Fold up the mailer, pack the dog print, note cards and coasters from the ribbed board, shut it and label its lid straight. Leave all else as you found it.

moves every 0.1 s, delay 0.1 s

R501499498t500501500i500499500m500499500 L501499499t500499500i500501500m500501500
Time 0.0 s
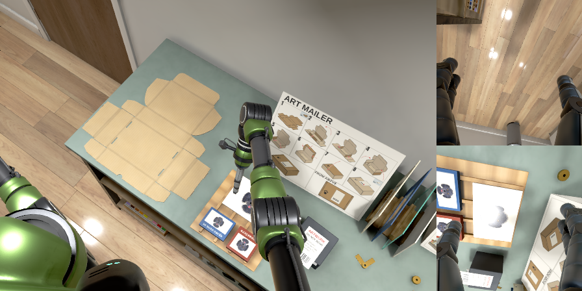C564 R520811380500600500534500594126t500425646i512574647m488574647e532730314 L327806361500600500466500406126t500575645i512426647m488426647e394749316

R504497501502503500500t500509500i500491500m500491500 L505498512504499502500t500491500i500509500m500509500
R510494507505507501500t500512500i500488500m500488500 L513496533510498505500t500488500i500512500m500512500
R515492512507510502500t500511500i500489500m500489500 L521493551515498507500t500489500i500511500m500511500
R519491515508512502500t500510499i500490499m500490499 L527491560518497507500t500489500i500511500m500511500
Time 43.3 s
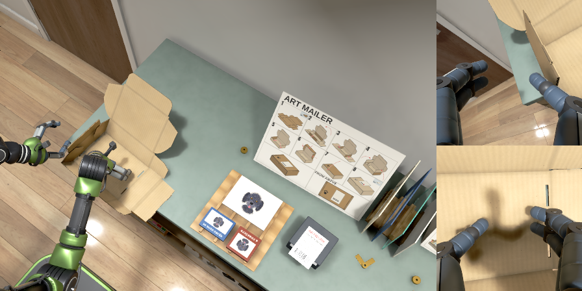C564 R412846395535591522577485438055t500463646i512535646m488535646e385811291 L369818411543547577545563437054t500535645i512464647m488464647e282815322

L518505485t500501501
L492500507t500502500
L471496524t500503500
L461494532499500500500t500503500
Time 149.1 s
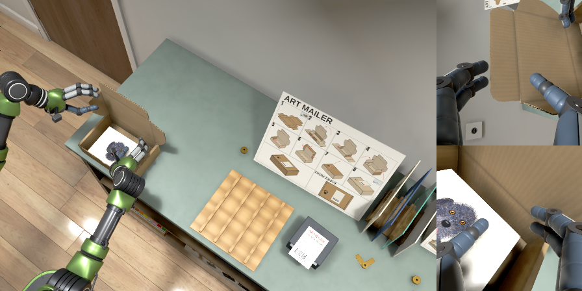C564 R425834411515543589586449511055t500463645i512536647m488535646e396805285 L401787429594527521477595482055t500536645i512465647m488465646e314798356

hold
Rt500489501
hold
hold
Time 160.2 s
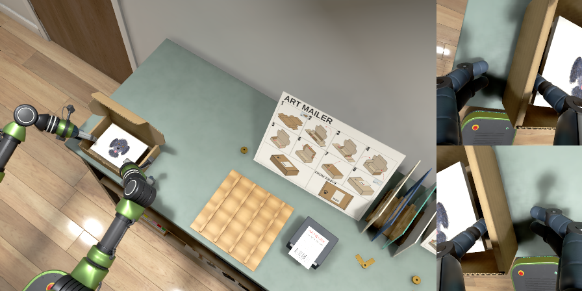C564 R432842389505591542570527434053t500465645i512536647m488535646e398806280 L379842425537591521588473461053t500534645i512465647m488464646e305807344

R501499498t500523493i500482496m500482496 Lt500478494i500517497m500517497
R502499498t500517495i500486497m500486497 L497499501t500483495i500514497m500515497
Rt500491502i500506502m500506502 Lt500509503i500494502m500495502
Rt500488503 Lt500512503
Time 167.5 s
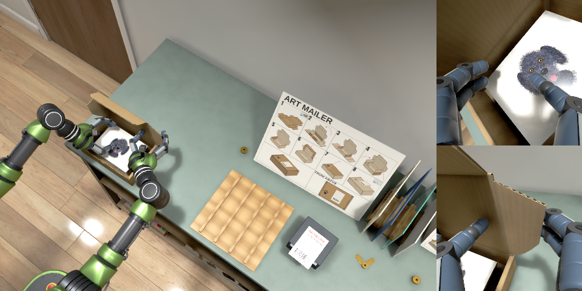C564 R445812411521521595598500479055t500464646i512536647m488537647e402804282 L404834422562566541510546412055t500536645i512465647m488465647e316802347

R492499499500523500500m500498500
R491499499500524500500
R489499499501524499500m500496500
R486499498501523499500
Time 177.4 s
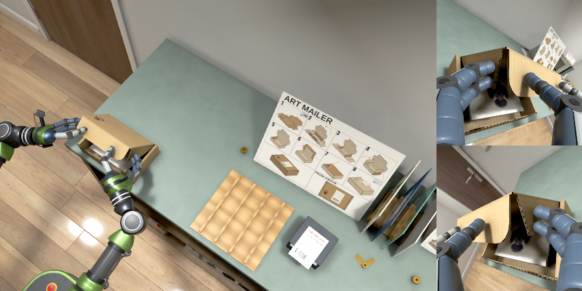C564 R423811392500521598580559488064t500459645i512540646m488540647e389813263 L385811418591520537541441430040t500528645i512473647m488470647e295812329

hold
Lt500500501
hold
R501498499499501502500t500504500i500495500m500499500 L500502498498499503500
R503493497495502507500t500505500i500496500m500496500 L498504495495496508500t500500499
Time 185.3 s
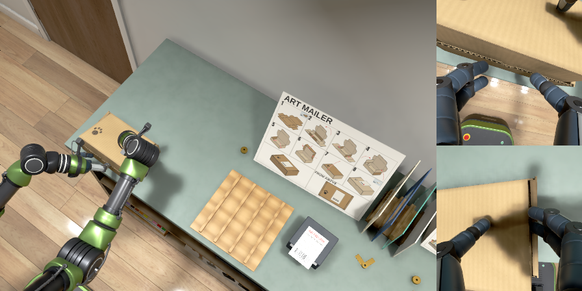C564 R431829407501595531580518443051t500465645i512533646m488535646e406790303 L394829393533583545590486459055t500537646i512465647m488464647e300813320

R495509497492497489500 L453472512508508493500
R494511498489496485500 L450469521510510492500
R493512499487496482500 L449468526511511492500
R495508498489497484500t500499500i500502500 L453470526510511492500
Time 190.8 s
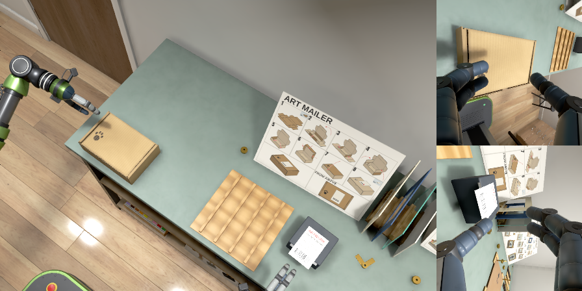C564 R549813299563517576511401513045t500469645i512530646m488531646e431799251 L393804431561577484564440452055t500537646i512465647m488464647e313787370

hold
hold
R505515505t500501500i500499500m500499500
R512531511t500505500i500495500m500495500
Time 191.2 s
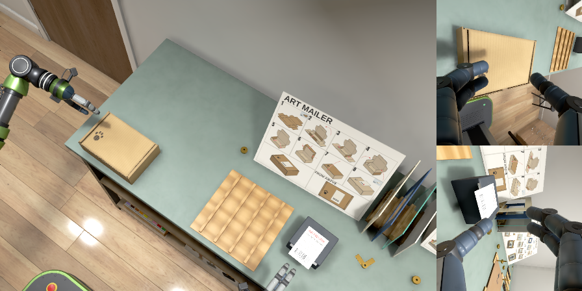C564 R549813299563517576511401513045t500469645i512530646m488531646e431799251 L392804431561577484564440452055t500537646i512465647m488464647e313787370

R517544517500501500500
R519546519t500505500i500495500m500495500
R519538520t500504500i500496500m500496500
R518527520t500505498i500496499m500496499
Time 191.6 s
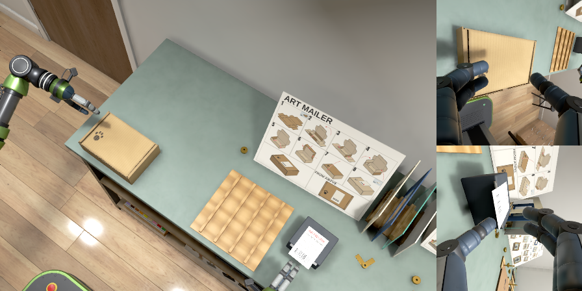C564 R555827304563517576511401513034t500474645i512525646m488526646e435796253 L392804431561577484564440452055t500537646i512465647m488464647e313787370

R517515520t500501500i500498500m500498500 L498499499
R516507520t500505499i500496499m500497499
R511502515t500499501i500500501m500500501
Rt500503500i500498500m500498500
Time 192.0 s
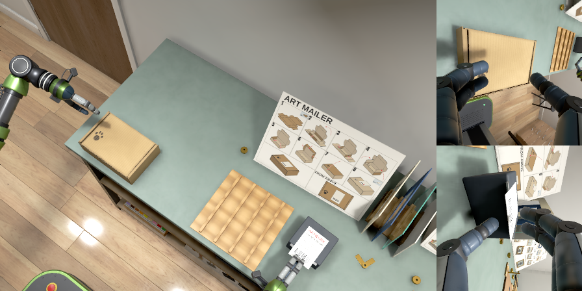C564 R561833311563517575511401513027t500478645i512522646m488522646e443788256 L392804431561577484564440452055t500537646i512465647m488464647e313787370

Rt500498501i500502501m500501501
Ri500501500
hold
hold
Rt500505500i500495500m500495500
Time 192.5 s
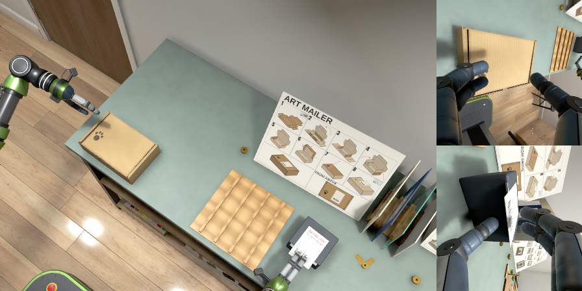C564 R562833312564517575511402513029t500477645i512523646m488523647e445786258 L392804431561577484564440452055t500537646i512465647m488464647e313787370

hold
Rt500505500m500495500
Rt500505500i500495500m500495500
Rt500505500i500495500m500495500
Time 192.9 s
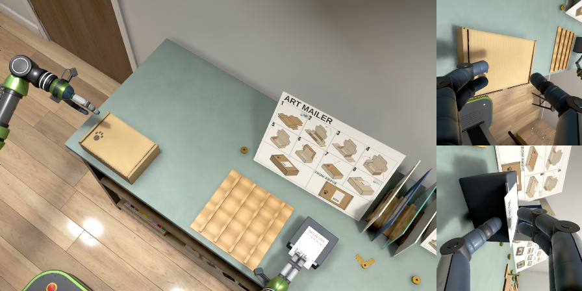C564 R562833312564517575511402513018t500482645i512518647m488518647e445786258 L392804431561577484564440452055t500537646i512465647m488464647e313787370

Rt500505500i500495500m500495500
Rt500505500i500495500m500495500
Rt500505500i500495500m500495500
Rt500505500i500495500m500495500
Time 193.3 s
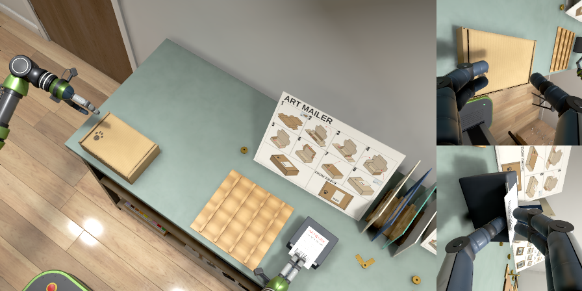C564 R562833312564517575511402513006t500489646i512512647m488512647e445786258 L392804431561577484564440452055t500537646i512465647m488464647e313787370

Rt500505500i500495500m500494500
Rt500505500i500495500m500494500
Rt500501500i500499500m500499500
Rt500504498i500497498m500497498
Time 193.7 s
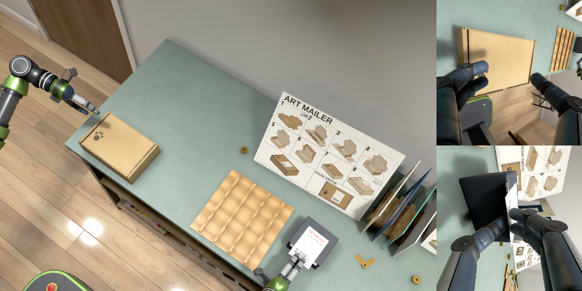C564 R562833312564517575511402513000t500492646i512508647m488508647e445786258 L392804431561577484564440452055t500537646i512465647m488464647e313787370

Rt500508495i500494497m500494496
Rt500510494i500492496m500492496
Ri500493497
Rt500509496i500492497m500492497
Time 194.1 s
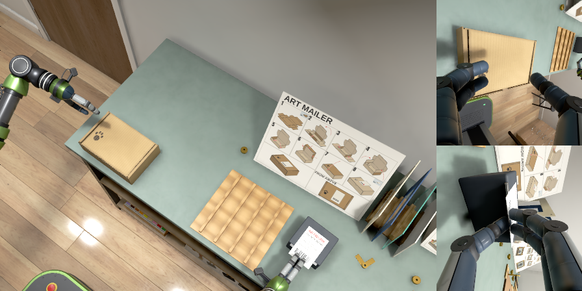C564 R562833312564517575511401513000t500494644i512507646m488507646e446785258 L392804431561577484564440452055t500537646i512465647m488464647e313787370

hold
R498497499
R498489499
R498480499
R498470498
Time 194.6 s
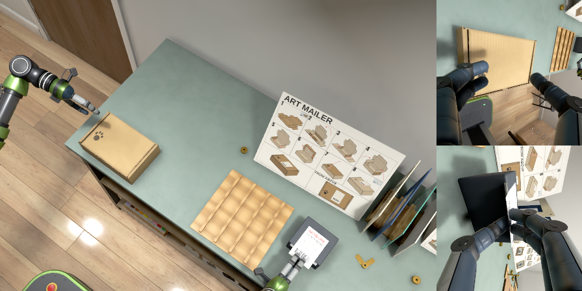C564 R562832312564517575511401513000t500494645i512507646m488507646e445786258 L392804431561577484564440452055t500537646i512465647m488464647e313787370

R496462497
R494455497
R490452499
R479455506
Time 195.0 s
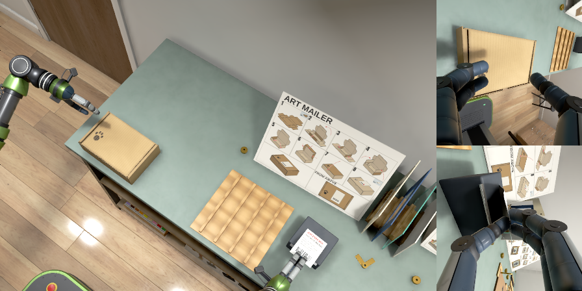C564 R562822312564517575512402513000t500494645i512507646m488507646e443788257 L392804431561577484564440452055t500537646i512465647m488464647e313787370

R466463515500499500500
R453476525
R446487532500499500500
R441496537
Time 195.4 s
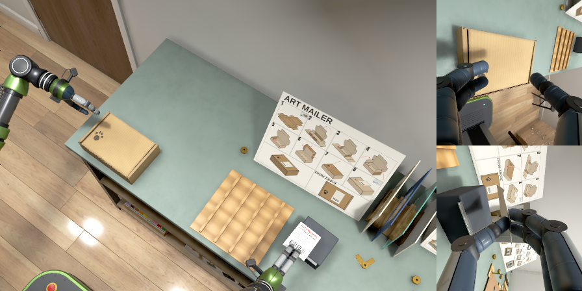C564 R553809315563518575512402514000t500494645i512507646m488507646e436794258 L392804431561577484564440452055t500537646i512465647m488464647e313787370

R440499538500499500500
R439501538
R439501538499498501500
R439501538
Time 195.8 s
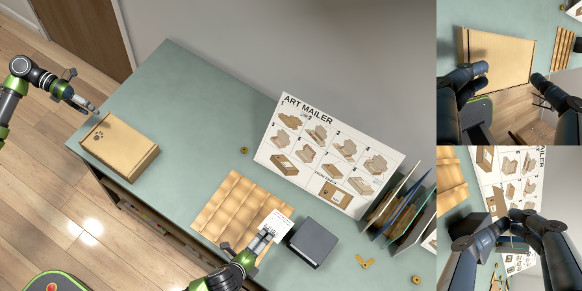C564 R534809328563519575512402514000t500494645i512507646m488507646e422803261 L392804431561577484564440452055t500537646i512465647m488464647e313787370

R440501538
R440502539
R440501539500499500500
R440501538
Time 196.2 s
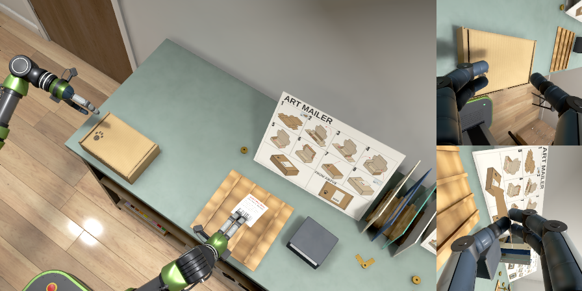C564 R514810340562520576513402515000t500494645i512507646m488507646e409808262 L392804431561577484564440452055t500537646i512465647m488464647e313787370

R440501538499499500500
R440502538499498501500
R440502538
R440502538
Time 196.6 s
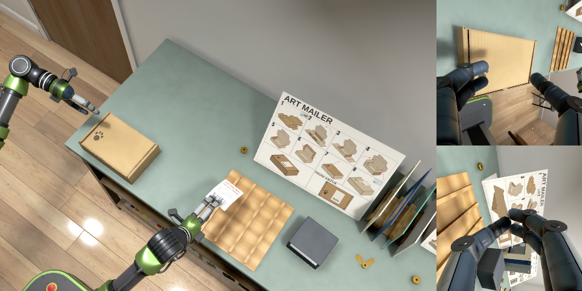C564 R495810353561521576513402516000t500494645i512507646m488507646e399811263 L392804431561577484564440452055t500537646i512465647m488464647e313787370

R440501538
R440501538500499500500
R440501538499499501500
R440502538
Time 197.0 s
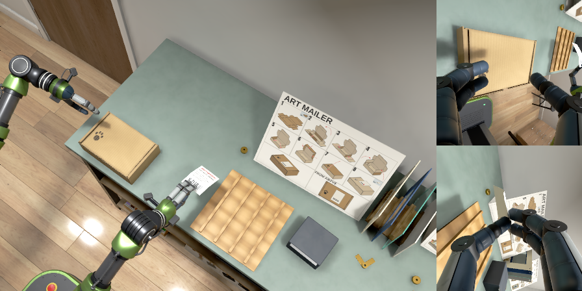C564 R473811367560522577513402517000t500494645i512507646m488507646e391812264 L392804431561577484564440452055t500537646i512465647m488464647e313787370

R440502538499498501500
R440502537
R440501537
R440501538
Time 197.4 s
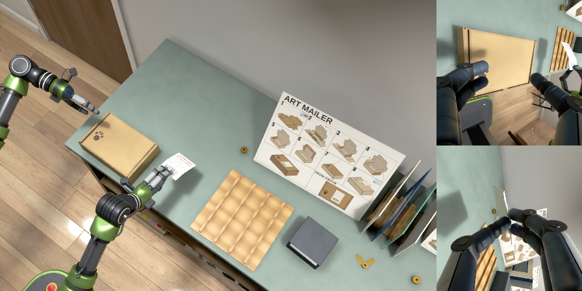C564 R456812378559523577514403518000t500494645i512507646m488507646e388812266 L392804431561577484564440452055t500537646i512465647m488464647e313787370

R440501538499499501500
R440502538
R440501538
R440502537499498501500
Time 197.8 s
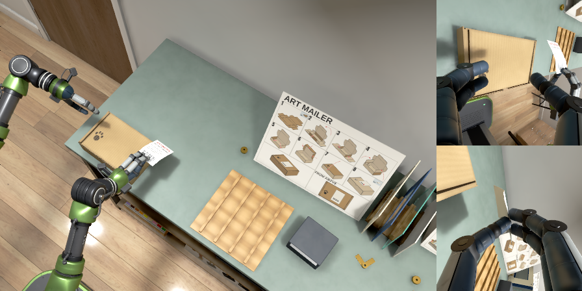C564 R437813391559524577515403519000t500494645i512507646m488507646e385811272 L392804431561577484564440452055t500537646i512465647m488464647e313787370

R440501537
R440501537
R443501535
R459501525
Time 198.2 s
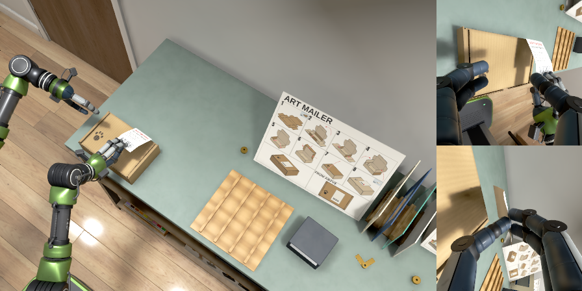C564 R415814405558525578515403520000t500494645i512507646m488507646e379807284 L392804431561577484564439452055t500537646i512465647m488464647e313787370

R477500513
hold
hold
R500499499
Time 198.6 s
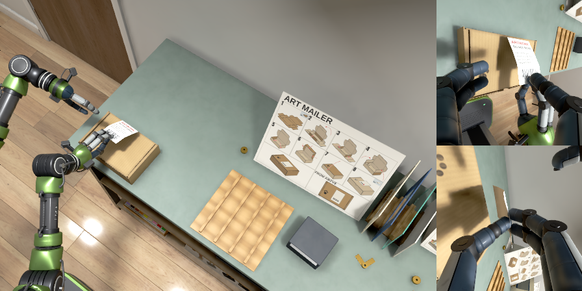C564 R407814410558525578515403520000t500494645i512507646m488507646e378806286 L392804431561577484564439452055t500537646i512465647m488464647e313787370

hold
R500504499500499500500 L503502499503502503500
R499511499 L510508498508505507500
R499519498498499501500t500508497i500492496 L516513498513508511500
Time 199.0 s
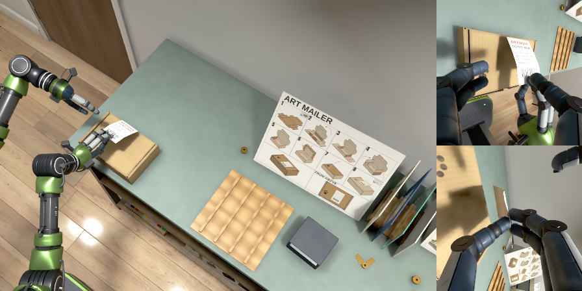C564 R406814410557525578515403520000t500494645i512507646m488507646e378806286 L392805431560578484564441451055t500537646i512465647m488464647e314787371

R498522496496500503500 L520516497516509513500
R497521495492500506500 L521516498518509513500
R496517494489500509500 L521517498518509514500
R496514494486500511500 L521517498518510514500
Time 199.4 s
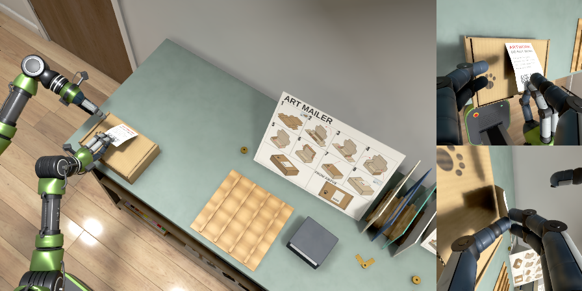C564 R406822409556532577519405526000t500494645i512507646m488507646e378806287 L398811431547588493565460436055t500537646i512465647m488464647e321783371

R497512495484500512500 L520517498518510514500
R499510497483500513500 L520517497518510514500
R500509499482500513500 L521518497519510514500
R500507499485500511500 L521519497519510514500
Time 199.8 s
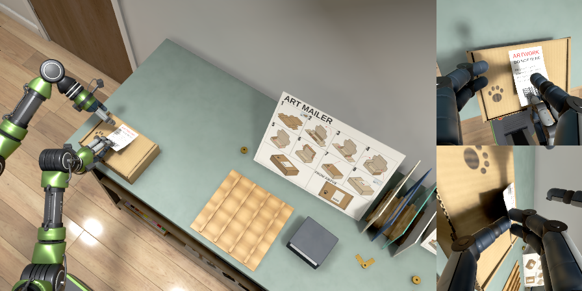C564 R405826408551549571529413540000t500494645i512507646m488507646e379803291 L404816431535594505563481424055t500537646i512465647m488464647e327781370

L520521497518509514500
R500501499 L517523498515508512500
L512524498511505508500
L507527498507503505500
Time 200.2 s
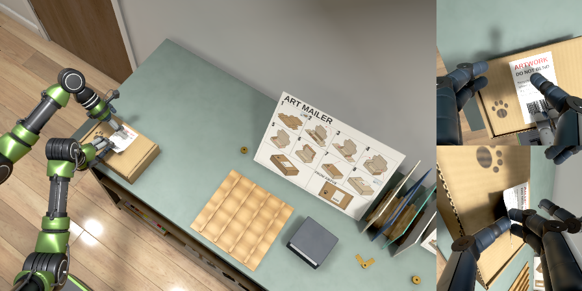C564 R405828408546562563537422550000t500494645i512507646m488507646e381800297 L410823432521595521555506417055t500537646i512465647m488464647e334778367

L503528498
L500523499
L499514499
L498513499
